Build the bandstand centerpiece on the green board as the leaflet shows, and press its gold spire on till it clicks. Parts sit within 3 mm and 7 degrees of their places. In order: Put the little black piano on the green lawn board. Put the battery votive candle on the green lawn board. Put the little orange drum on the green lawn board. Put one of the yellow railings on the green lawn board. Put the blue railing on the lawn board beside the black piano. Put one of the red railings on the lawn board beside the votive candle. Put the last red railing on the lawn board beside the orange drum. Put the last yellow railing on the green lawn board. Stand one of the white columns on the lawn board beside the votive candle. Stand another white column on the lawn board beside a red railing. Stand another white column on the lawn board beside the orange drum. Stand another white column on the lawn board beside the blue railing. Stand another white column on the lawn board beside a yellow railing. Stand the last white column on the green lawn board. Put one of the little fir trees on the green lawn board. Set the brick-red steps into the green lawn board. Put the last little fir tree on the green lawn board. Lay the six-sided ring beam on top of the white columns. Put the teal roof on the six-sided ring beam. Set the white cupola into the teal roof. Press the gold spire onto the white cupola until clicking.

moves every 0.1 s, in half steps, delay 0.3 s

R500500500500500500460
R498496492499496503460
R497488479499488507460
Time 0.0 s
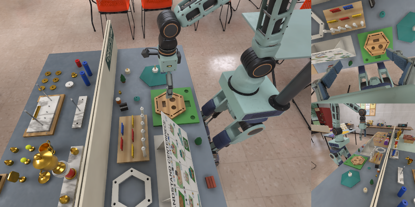C555 R507640376501600500486500599138e586534389

R494484459497478512460
R488488437494466520460
R487494435494466520462
R491496449495474513500
R494500469496486506500
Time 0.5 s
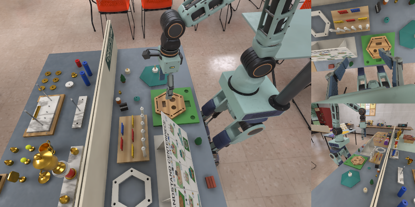C555 R506638370494600498474501597095e589534389

R496500487497496504500
hold
hold
R499500503
R486506511500506500500
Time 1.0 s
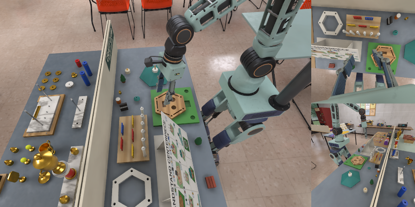C555 R504638360485599493459500591064e592533388

R470516521501516497500
R448540534501530497500
R431562542500542496500
R425574547502554495500
R425578547502562495500
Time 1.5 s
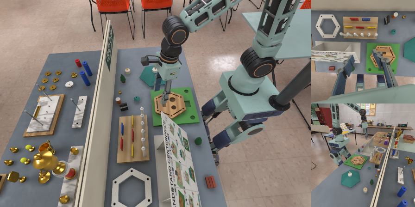C555 R501639362486599494464500593064e588534388

R429576545500564496500
R431574546500564496500
R434572543498564496500
R435570540498564496500
R434570543498564496500
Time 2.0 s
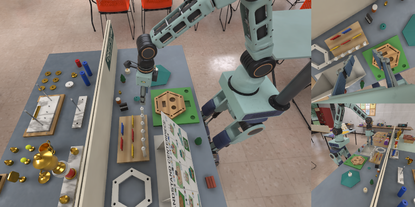C555 R480660376491600502520500598064e563543386

R431572542496564497500
R430576543495564498500
R427578546495562498500
R429578545495556498500
R431574542496550500500
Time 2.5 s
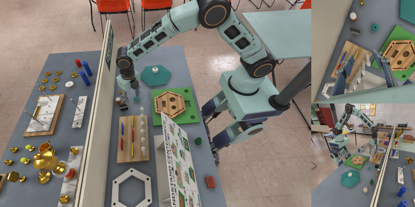C555 R462680387499600504572499569064e540561384

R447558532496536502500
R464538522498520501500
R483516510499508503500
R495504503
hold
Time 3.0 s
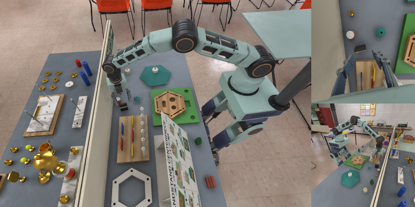C555 R445699398502600500595498531064e523588388

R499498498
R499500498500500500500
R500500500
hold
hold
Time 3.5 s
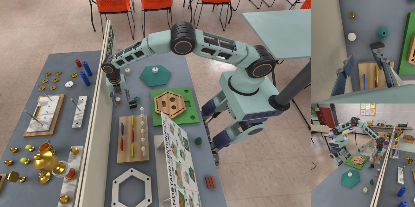C555 R443700399501600500596499529064e521591389

R516500510500518500464
R534502519500540500500
R542500527500554500500
R543500526500560500500
R542500527500556500500
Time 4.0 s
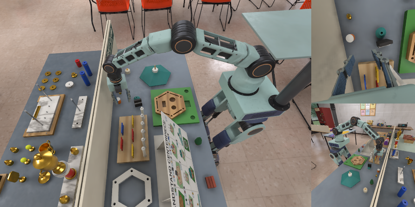C555 R445700400501600500597499524061e522590389

R538500524500546500500
R524500513502526499500
R508500503502508499500
hold
hold
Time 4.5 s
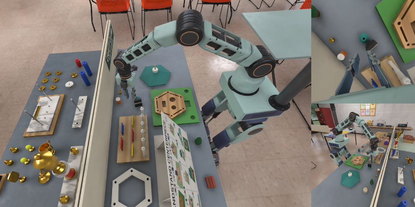C555 R457700407500600500596500472028e526580388

R512500501499480498536
R522500500499460498500
R527500500500450500500
R525498501500446500500
R527500500500446500500
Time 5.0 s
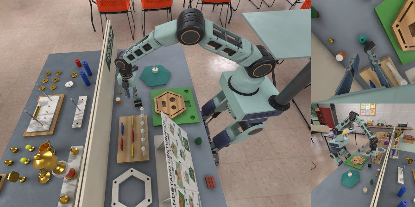C555 R459701407501600500598499481033e527579388

R525500501500454500500
R515500499500472500500
hold
hold
R500514500
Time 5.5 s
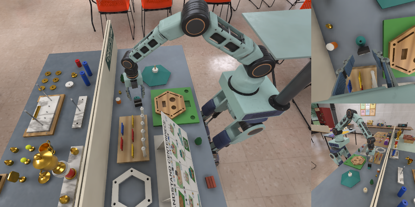C555 R466700407501600500597499526064e530573392

R502530499499500498500
R502548499499498498500
R501554502
R501550502
R501536502
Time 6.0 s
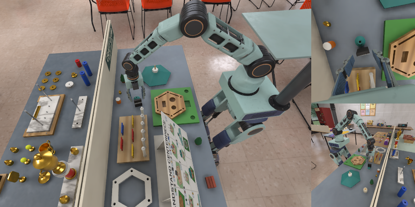C555 R466703407501600500596499527064e529575392

R500518500
hold
hold
R500498500501500502478
hold
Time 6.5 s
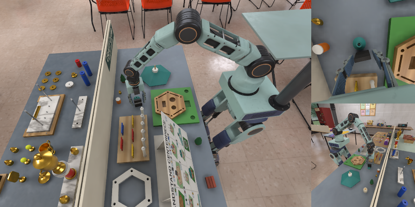C555 R466715407502600500596498528064e525581393

R500500500500500500500
hold
hold
R500500500500500500492
R500500500500500500492
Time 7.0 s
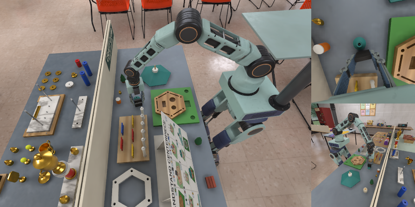C555 R466714407501600500596499528047e526581393

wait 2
R500490500
R503474501500496500500
R511456499500480500500
R525446497498462501500
R542452495497450499500
